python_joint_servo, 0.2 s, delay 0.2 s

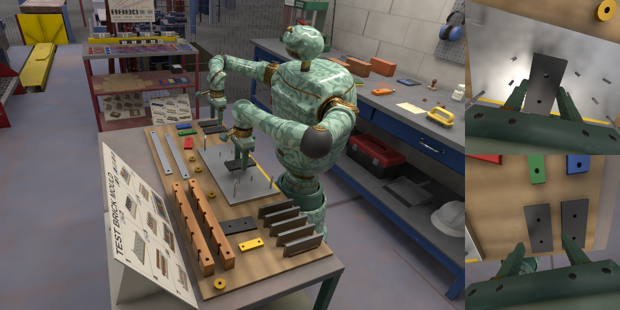R joints 106 58 -90 130 -123 112 28, 401 -230 933, 0 -1 -100, 11 -99 1, 67. L joints 111 40 -96 118 -117 105 44, 442 148 936, 0 0 -100, 1 -100 0, 52. Torso joints 243. Base. Camera 863 977 1564, -35 -76 -54, -92 39 5
right.servo_j([1.843, 1.019, -1.566, 2.266, -2.147, 1.958, 0.496])
right.gripper.move(0.067)
left.servo_j([1.941, 0.703, -1.678, 2.056, -2.043, 1.834, 0.771])
left.gripper.move(0.052)
torso.move(0.243)
base.move(0.000, 0.000, 0.000)

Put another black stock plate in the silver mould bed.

right.servo_j([1.788, 1.003, -1.579, 2.267, -2.186, 1.919, 0.637])
left.servo_j([1.941, 0.704, -1.677, 2.057, -2.042, 1.834, 0.771])
left.gripper.move(0.044)
